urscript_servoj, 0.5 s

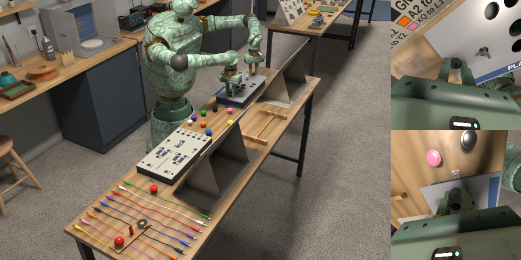R joints 114 32 -103 98 -113 97 -58, 535 -141 75, 0 0 -100, -100 -5 0, 24. L joints 109 36 -97 101 126 -103 53, 527 159 75, -1 0 -100, -68 -73 1, 25. Torso joints 210. Base. Camera 1375 -1691 1035, -48 68 -56, 83 55 -5
servoj([1.9868, 0.5650, -1.8036, 1.7133, -1.9662, 1.6911, -1.0087]) # right
rq_move(199) # right
servoj([1.9046, 0.6349, -1.6941, 1.7566, 2.1947, -1.8005, 0.9319]) # left
rq_move(197) # left
set_torso([0.210])
set_base([0.000, 0.000, 0.0000])

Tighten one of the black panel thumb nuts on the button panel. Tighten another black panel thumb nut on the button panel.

servoj([1.8790, 0.5853, -1.6542, 1.7246, -2.1106, 1.8237, 0.1169]) # right
rq_move(255) # right
servoj([1.7525, 0.6432, -1.4891, 1.7677, 2.1836, -1.9843, -0.1416]) # left
rq_move(254) # left
set_torso([0.208])
